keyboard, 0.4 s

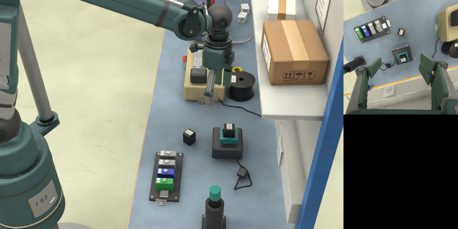R 118 1009 1248, -1 100 0, 40 0 92, 124. Camera 1296, -3 66 75, 100 4 0

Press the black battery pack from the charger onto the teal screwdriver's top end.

> d46 f66 s5 q13 x40
